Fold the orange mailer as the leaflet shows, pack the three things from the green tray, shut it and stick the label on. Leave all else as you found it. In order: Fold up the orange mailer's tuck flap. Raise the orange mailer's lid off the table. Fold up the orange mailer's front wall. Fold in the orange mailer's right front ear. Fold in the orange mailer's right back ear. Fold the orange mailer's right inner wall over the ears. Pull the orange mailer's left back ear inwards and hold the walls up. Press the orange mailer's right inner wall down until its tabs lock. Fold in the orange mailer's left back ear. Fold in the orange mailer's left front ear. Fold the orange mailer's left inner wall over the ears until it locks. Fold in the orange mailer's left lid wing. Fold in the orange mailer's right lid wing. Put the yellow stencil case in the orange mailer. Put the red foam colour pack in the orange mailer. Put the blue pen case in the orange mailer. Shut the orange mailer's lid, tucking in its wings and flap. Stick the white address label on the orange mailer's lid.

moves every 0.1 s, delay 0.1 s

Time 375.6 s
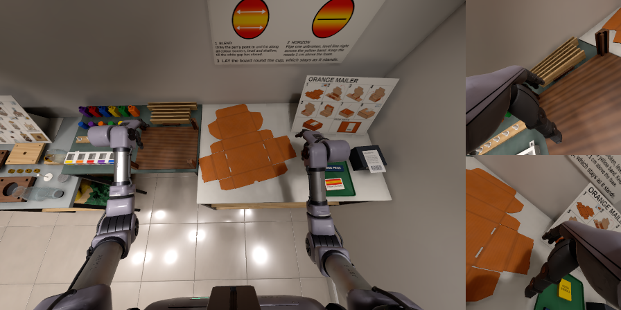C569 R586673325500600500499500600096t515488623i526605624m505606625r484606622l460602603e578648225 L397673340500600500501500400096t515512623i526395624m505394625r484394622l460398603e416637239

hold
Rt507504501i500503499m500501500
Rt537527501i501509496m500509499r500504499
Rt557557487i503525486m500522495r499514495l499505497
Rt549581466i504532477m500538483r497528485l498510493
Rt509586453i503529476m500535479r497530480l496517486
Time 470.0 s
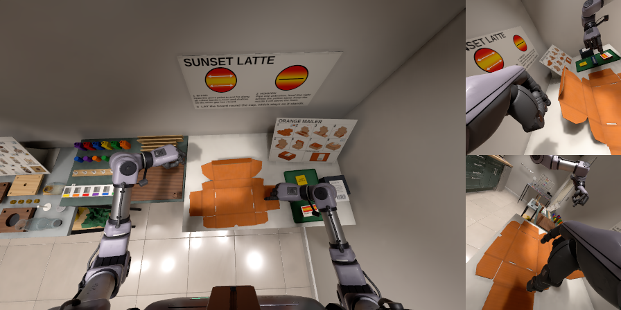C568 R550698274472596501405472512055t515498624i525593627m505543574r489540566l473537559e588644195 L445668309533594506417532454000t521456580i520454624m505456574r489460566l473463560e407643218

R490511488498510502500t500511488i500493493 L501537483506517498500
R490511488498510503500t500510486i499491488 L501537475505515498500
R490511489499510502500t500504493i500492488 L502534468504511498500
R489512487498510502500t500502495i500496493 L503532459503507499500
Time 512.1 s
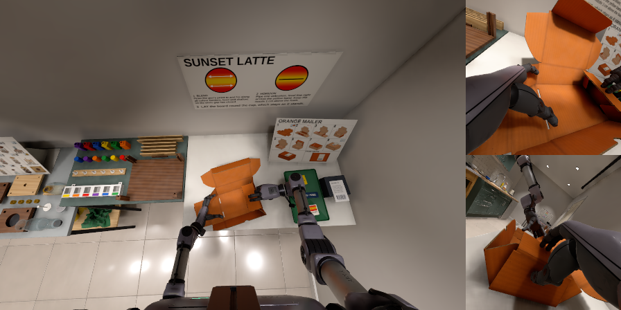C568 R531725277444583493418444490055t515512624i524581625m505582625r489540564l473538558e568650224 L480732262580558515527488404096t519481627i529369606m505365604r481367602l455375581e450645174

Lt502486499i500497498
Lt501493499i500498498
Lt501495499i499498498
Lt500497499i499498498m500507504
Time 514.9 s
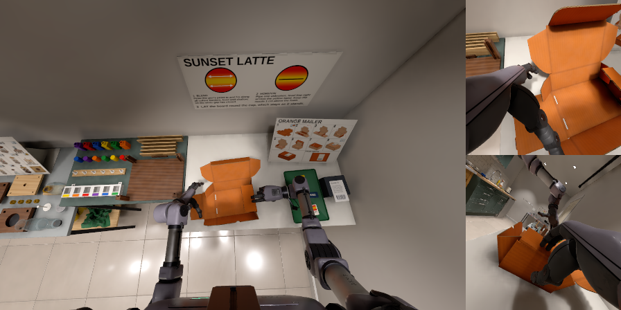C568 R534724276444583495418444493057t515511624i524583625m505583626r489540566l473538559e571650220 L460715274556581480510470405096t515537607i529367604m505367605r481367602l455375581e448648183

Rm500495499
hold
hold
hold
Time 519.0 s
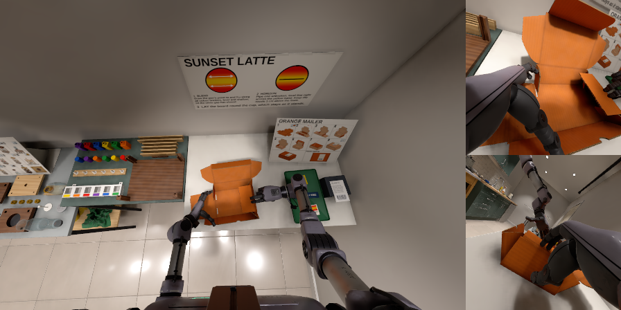C568 R533727275440580493421440489058t515511624i524584625m505586625r489540566l473538559e570649228 L475726265577563501517481403096t515537607i529367604m505367605r481367602l455375581e450645175

Ri498477497 Li500501501
hold
Rm500469492
Ri498477496 Li500501501
hold
L503501499
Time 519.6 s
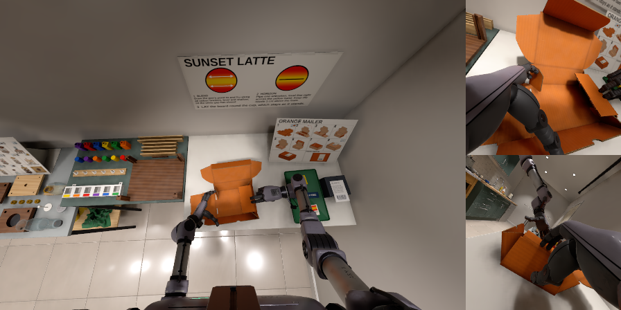C568 R533727275440580493421440489058t515511624i524583625m505585625r489540566l473538559e570649228 L478726265578563501517481403096t515537607i529368604m505367605r481367602l455375581e453645175

Ri498477496 L504501499
hold
Ri498477496
hold
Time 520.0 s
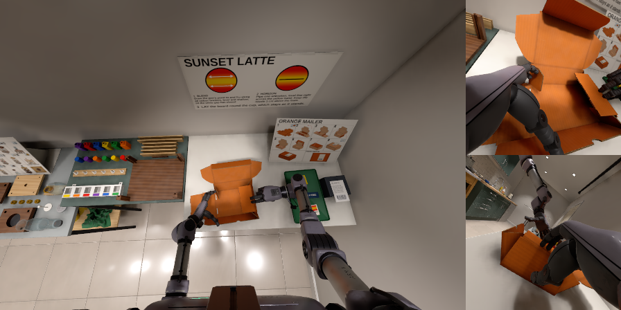C568 R533727275440580493421440489058t515511624i524583625m505585625r489540566l473538559e570649228 L479726265578563501517481403096t515537607i529368604m505367605r481367602l455375581e453645175

hold
Rm500470493 L504500502505497498500
Ri498476496 L506499506509494497500
L506498507510493497500
L506499507509494497500
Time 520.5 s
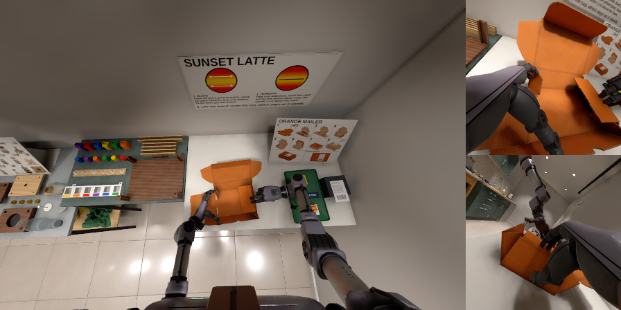C568 R533727275440580493421440489058t515511624i524583625m505585625r489540566l473538559e570649228 L480725268579560511522489403096t515537607i529368605m505367605r481367602l455375581e453645174

L504502503503496498500
L502503501497498499500
L502504498495500499500i500499499
R507512496i498478496m500472493 L503503497496500499500
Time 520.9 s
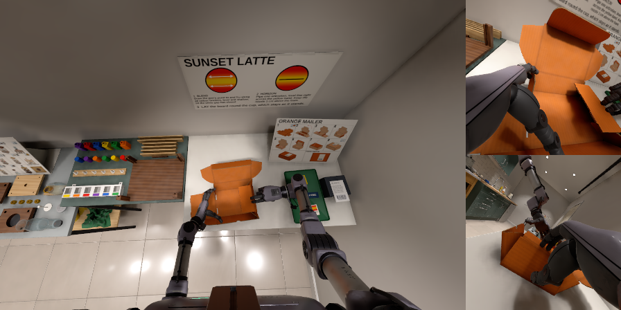C568 R533727276440580493421440489056t515511624i524582625m505584625r489540566l473538559e570649228 L481726269579558517527491404096t515537607i529368605m505366605r481367602l455375581e453645175

R507507496 L503503495497500499500m500501501
R507502496 L503503493
R506499496 L503503490497501499500i500501501m500503502
R505500496i499486497m500479494 L503504489
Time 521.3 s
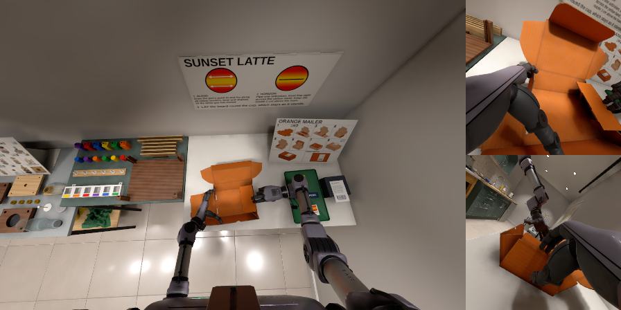C568 R534725275442581493420442489045t515511624i523571624m505572623r489540566l473538559e571650223 L481726267580558516527488405096t515537607i529366603m505364604r481367602l455375581e453644174

R503502497i499491499m500485496 L503505487497501499500i500502502m500504503
R500504497i500498500m500492498 L503506485497500499500m500505503
Ri500502501m500497499 L503507485496500498500m500505504
R500505497i500505502m500501501 L503507486496501498500m500506504
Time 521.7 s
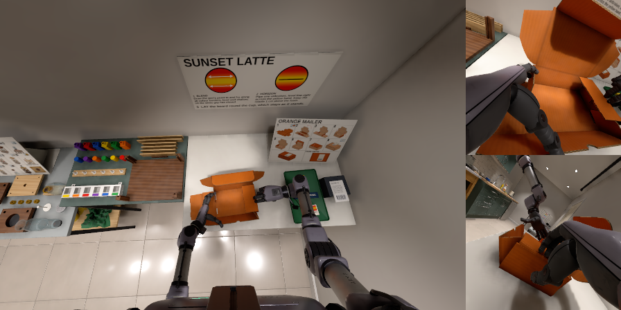C568 R534724275443582493419443489039t515511624i522566623m505565622r489540566l473538559e571650222 L482727263580558515528487405096t515537607i529368605m505364604r481367602l455375581e453643172

Ri501508502m500503502 L502509487496501499500
Ri501510502m500506502 L502511487496501499500m500507504
Ri501509501m500509503 L501509491m500508505
Ri501508500m500511504 Lm500510506
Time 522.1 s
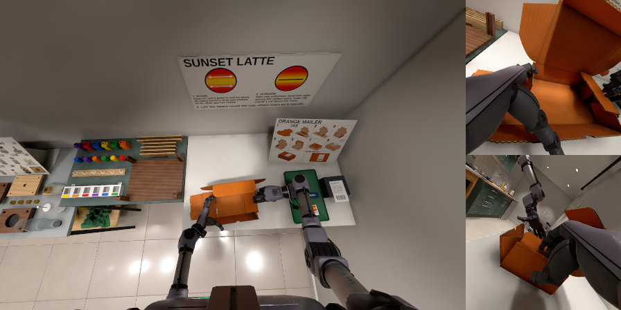C568 R535724275444583494418444489047t515511624i523577626m505569621r489540566l473538559e571650221 L482729260580558515527486405096t515537607i529367604m505362602r481367602l455375581e453643170

Rm500513505 Lm500511507
Rm500512504 Lm500512507
Rm500510503 L501507493m500513507
Rm500507502 L501510493498500499500m500514508
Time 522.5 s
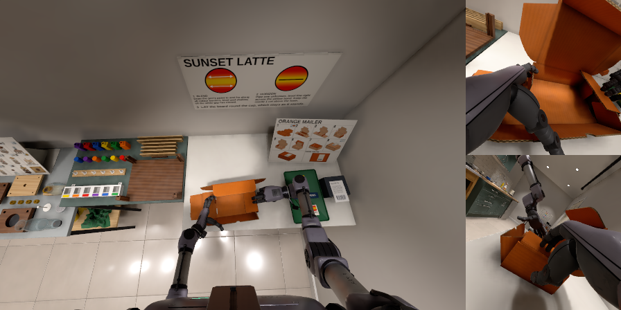C568 R535725275444583494418444490056t515511624i524582625m505583626r489540566l473538559e571650221 L482729260580558515527487405096t515537607i529367604m505362602r481367602l455375581e453643170

L502513494502500499500m500515508
Rm500502500 L502514494504501500500i500502502m500515509
Rm500500499 L502514494504501500500m500516509
Rm500499499 L502512494i500503501m500516509
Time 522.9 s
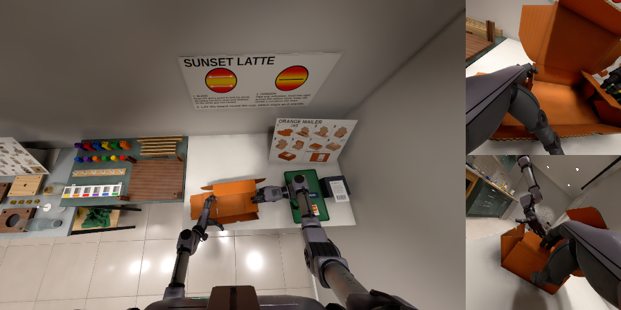C568 R535725275444583493418444490058t515511624i524582625m505586626r489540566l473538559e571650221 L482731260578559521527498404096t516538607i529367604m505364603r481367602l455375581e450644171

Rm500498500 Lm500516509
Rm500498500 Lm500517509
Rm500497500 Lt495500500i500502502m500517510
Rm500496500 Lt495495505
Lt496491508
Rm500495499
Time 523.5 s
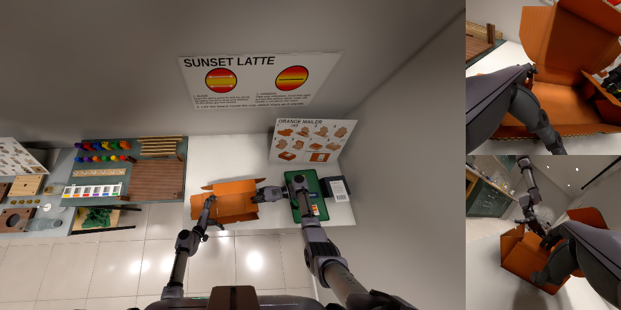C568 R534725275444583493418444490058t515511624i524582625m505586626r489540566l473538559e571650222 L482732260578559522527499404096t519535610i529368604m505364603r481367602l455375581e449644172

Rm500494499
Lm500518510
Rm500494500 L503509495497500498500
hold
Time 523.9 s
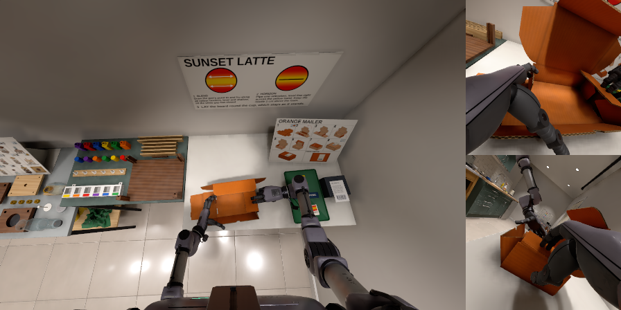C568 R534725275444583493418444490057t515511624i524582625m505584625r489540566l473538559e571650222 L482732260578559522527499404096t520533613i529367604m505364603r481367602l455375581e449644172

Rm500494500
Rm500494499
Rm500493499
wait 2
Rm500493499 L504507495495500497500
L504506495493500497500
L504505495492500497500
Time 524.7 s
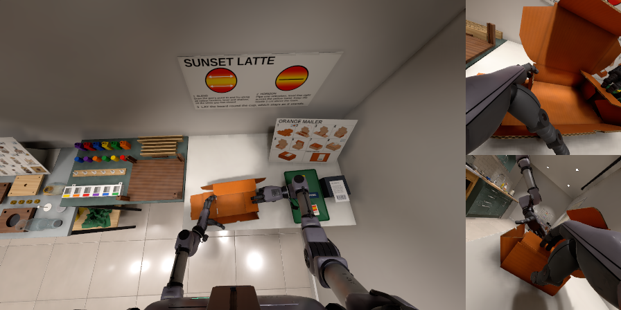C568 R534725275444583493418444490057t515511624i524582625m505583625r489540566l473538559e571650222 L482731260578559521527498404096t519532613i529368604m505364604r481367602l455375581e450644172

L503505495491500497500t497497502
Rm500493500 Lt498496502
L503507494494501497500t499495503
Lt500495503
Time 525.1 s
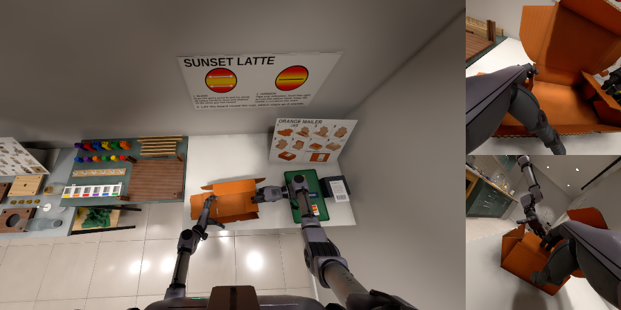C568 R534725275444583493418444489056t515511624i524582625m505582625r489540566l473538559e571650221 L482730260578559519528494404096t515529615i529369605m505364604r481367602l455375581e451643171

L502508494t500495503
Lt500490505
Rm500495499 Lt501481508
Lt502478507
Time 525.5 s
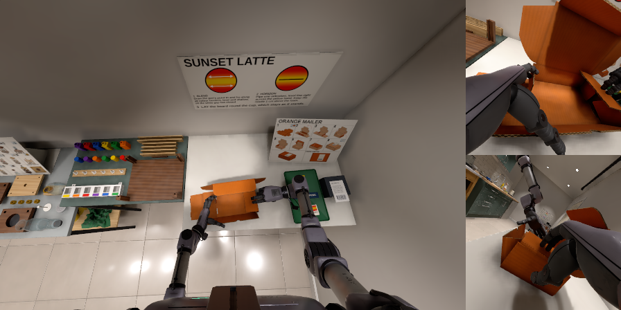C568 R534725275444583493418444489056t515511624i524582625m505582626r489540566l473538559e571650221 L482730260579559519528494404096t516525618i529369605m505364604r481367602l455375581e451643171

Lt502467507
Lt501460507
Lt498462506
Lt498474503
